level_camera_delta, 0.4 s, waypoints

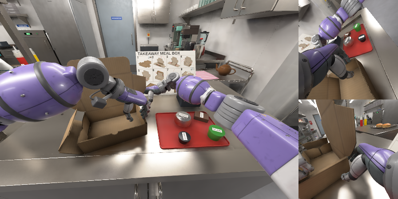R -50 326 419, -44 71 -55, -85 -13 51, 55, tips 15 12 124, 21 81 125, 4 82 125, -13 83 121. L -47 282 288, -4 100 8, -92 0 -39, 35, tips 15 -22 124, 21 -72 125, 4 -72 125, -12 -72 122. Base. Head -14 34. Camera 1273, 0 56 83, 100 0 0

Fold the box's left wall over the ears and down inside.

R547493505510494495499t500500500r500500500 L427462485507502491535t500517500i500483500m500483500r500482500 B500500500
